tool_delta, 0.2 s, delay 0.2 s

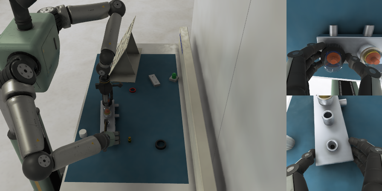R -198 1164 1003, 0 70 71, 100 -1 1, 76, tips 0 -49 145, 23 40 146, 0 45 146, -23 46 146. L -222 1133 1248, -1 100 1, 2 1 -100, 51, tips 0 33 145, 23 -28 146, 0 -36 147, -23 -29 146. Base. Camera 2095, -1 66 75, 100 1 0

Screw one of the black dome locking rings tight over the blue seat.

R501500501500500501485t500507500i500499500m500495499r500495500 L498498500500500603485t500491498i500502499m500512498r500502499 B500500500
